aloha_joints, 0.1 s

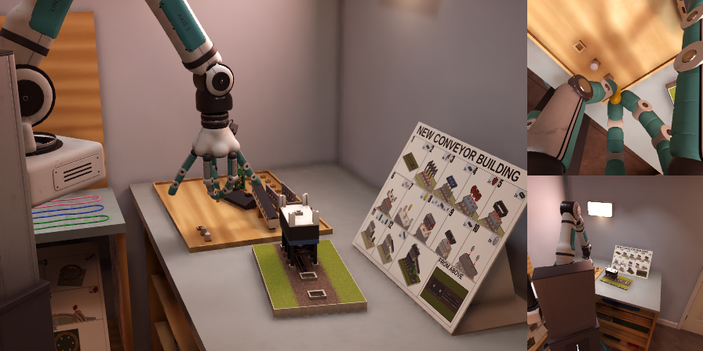R joints 29 22 128 1 30 103, 414 -196 112, 0 0 -100, -68 -73 0, 8, tips 0 -11 146, 98 -32 142, 7 10 146, -7 11 146, -95 -31 143. Torso joints 763. Base. Camera -912 -1141 661, 81 50 -30, 52 -85 -2
[0.510, 0.376, 2.238, 0.010, 0.524, 1.798, 0.05, 0.000, -0.011, 0.146, 0.098, -0.032, 0.142, 0.007, 0.010, 0.146, -0.007, 0.011, 0.146, -0.095, -0.031, 0.143, 0.763, 0.000, 0.000, 0.000]

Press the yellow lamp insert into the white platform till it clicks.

[0.631, 0.348, 2.171, 0.002, 0.622, 1.713, 0.00, 0.000, 0.003, 0.138, 0.100, -0.032, 0.140, 0.000, 0.000, 0.139, 0.000, 0.000, 0.139, -0.095, -0.031, 0.143, 0.763, 0.000, 0.000, 0.000]
